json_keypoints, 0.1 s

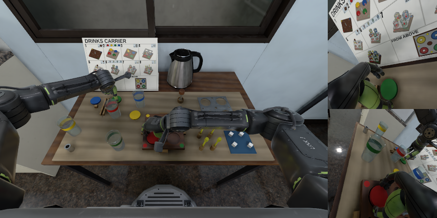R 365 48 47, 0 0 -100, 50 86 0, 50, tips 16 14 124, 24 80 125, 6 79 125, -10 43 56, -22 42 51. L 618 281 48, -1 0 -100, -87 -50 1, 68, tips 15 -6 124, 24 -88 126, 6 -88 125, -10 -40 67, -21 -39 60. Base. Head 0 52. Camera 99 1 586, 62 0 -78, 0 -100 0
{"right": {"points": [365.5, 47.4, 166.8, 347.7, 17.5, 46.7, 383.1, 78.1, 46.9], "thumb": [15.6, 14.3, 124.1], "index": [23.6, 79.8, 125.2], "middle": [5.9, 79.2, 124.8], "ring": [-9.9, 42.6, 55.8], "little": [-21.9, 41.6, 50.6]}, "left": {"points": [618.6, 281.0, 167.9, 579.6, 258.7, 48.3, 655.5, 302.4, 47.4], "thumb": [14.9, -5.6, 124.4], "index": [23.8, -88.1, 125.6], "middle": [5.8, -88.3, 125.3], "ring": [-9.7, -40.1, 66.5], "little": [-21.5, -39.3, 60.0]}, "base": [0.0, 0.0, 0.000], "head": [-0.001, 0.900]}

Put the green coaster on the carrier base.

{"right": {"points": [365.5, 47.2, 165.4, 351.3, 23.7, 45.3, 379.3, 71.7, 45.5], "thumb": [16.9, 29.3, 122.1], "index": [23.1, 72.8, 124.4], "middle": [5.9, 73.3, 123.7], "ring": [-10.0, 42.9, 55.7], "little": [-21.2, 40.7, 51.3]}, "left": {"points": [618.3, 279.9, 153.9, 579.4, 257.4, 34.3, 655.5, 301.3, 33.6], "thumb": [15.1, -4.5, 124.3], "index": [23.8, -88.2, 125.6], "middle": [5.8, -88.1, 125.3], "ring": [-9.8, -39.5, 66.0], "little": [-21.2, -39.3, 59.4]}, "base": [0.1, 0.0, 0.000]}
